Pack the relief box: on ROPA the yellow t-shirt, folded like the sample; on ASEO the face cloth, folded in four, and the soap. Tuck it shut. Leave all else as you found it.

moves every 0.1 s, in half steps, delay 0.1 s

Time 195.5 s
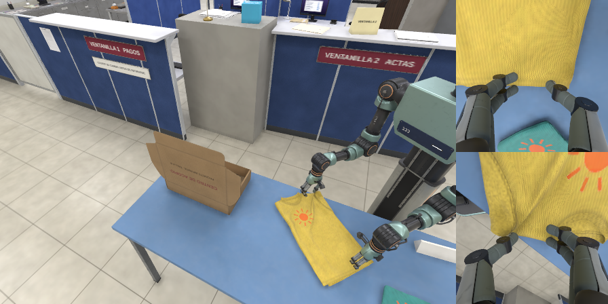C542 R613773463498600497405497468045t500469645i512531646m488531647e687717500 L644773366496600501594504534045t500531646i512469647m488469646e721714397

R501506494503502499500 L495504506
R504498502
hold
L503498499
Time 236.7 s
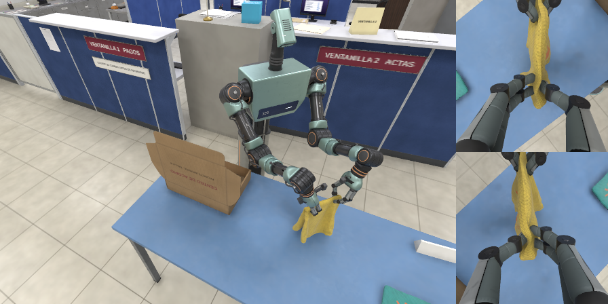C542 R589718399540591509536494407001t500487645i512504647m488506645e535696461 L619719411465591480462506592002t500518644i512498647m488498645e616695493

hold
hold
hold
hold
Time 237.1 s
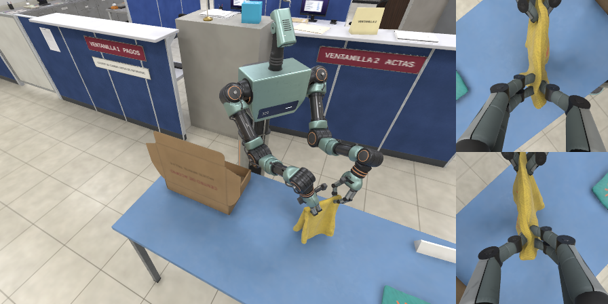C542 R589719399540591509536494407001t500487645i512504647m488506645e535696461 L619719411465591480462506592002t500518644i512498647m488498645e616695493

hold
hold
hold
B498501499
B493503496
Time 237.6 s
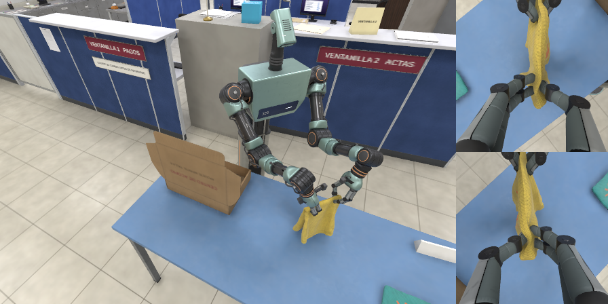C542 R589719399540591509536494407001t500487645i512504647m488506645e535696461 L619719411465591480462506592002t500518644i512498647m488498645e616695493

B485507492
B476511488
B468514484
B460517480
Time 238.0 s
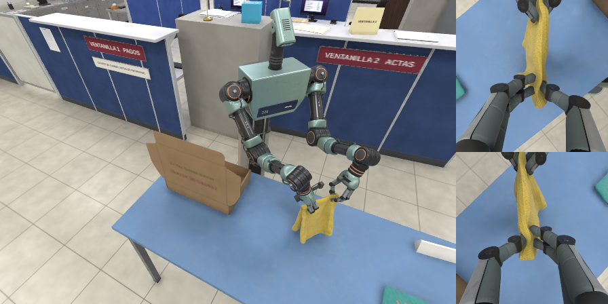C542 R586719404540591509534494406001t500487645i512504647m488506645e534696468 L616719415464591481464506593002t500518644i512498647m488499645e615695498

B455520477
B449524474
B445526472
B440528469
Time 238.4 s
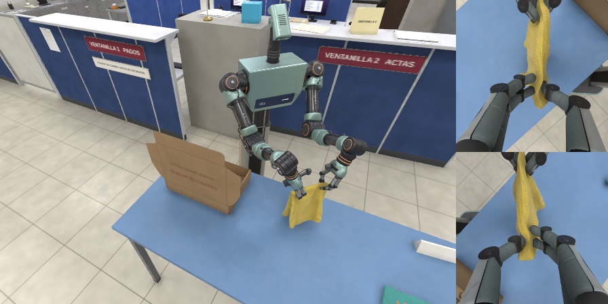C542 R578718423541591506527494404001t500487645i512504647m488506645e530696490 L609718432463591483470506595002t500518644i512498647m488499645e613695514

B438529467
B437530467
B436530467
B436529467
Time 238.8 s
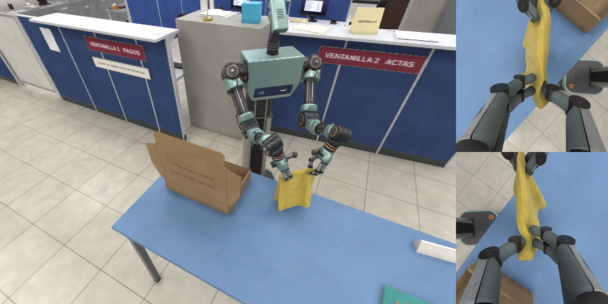C542 R569718451541591502518494402001t500487645i512504647m488506645e527696521 L600718456462591486480506598002t500518644i512498647m488499645e612695538

B437529467
B439529468
B444527471
B447525473
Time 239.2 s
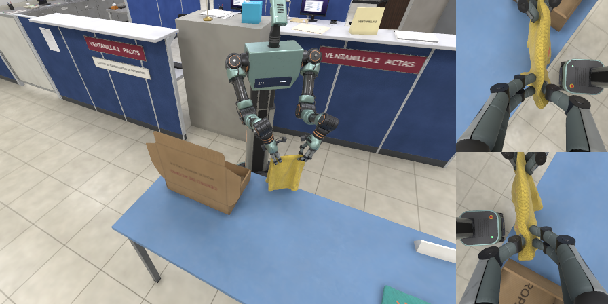C542 R562718479541591498509494401001t500487645i512504647m488506645e528696553 L594718481460591490489506599002t500518644i512499647m488499645e614695561

B451522475
B459518478
B465516481
B472513485
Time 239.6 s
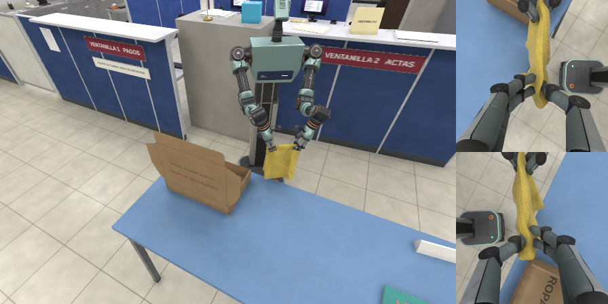C542 R559718501540591495501494400001t500487645i512504647m488506645e530696577 L591718502460591493497506600002t500518644i512499647m488499645e617695579

B479509490
Li500525485 B488505494
B495502496
B498500489
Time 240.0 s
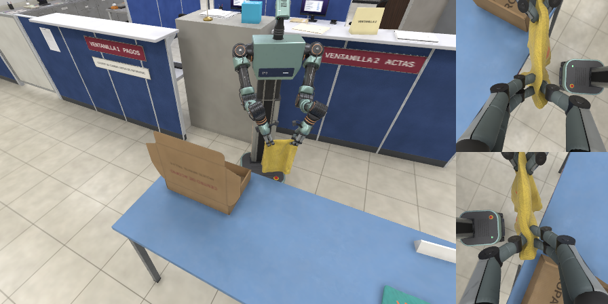C542 R558718511540591493498493400001t500487645i512504647m488506645e531696588 L590718511459591494500506600002t500518644i512499647m488499645e618695587

B495500475
B490500459
B486501446
B484501435
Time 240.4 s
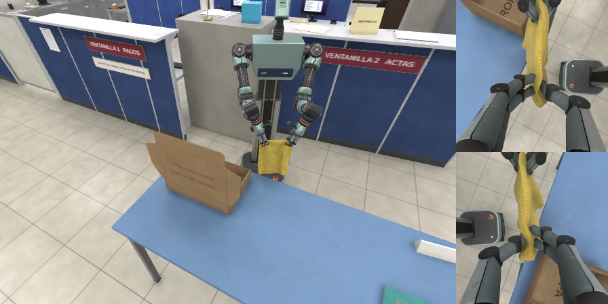C542 R548719513539591491491494401001t500487645i512504647m488506645e527696594 L580719510459591498507506600002t500518644i512499647m488499645e614695587

B483502429
B483502428
R500500498500502500500 B483502430
B485501438
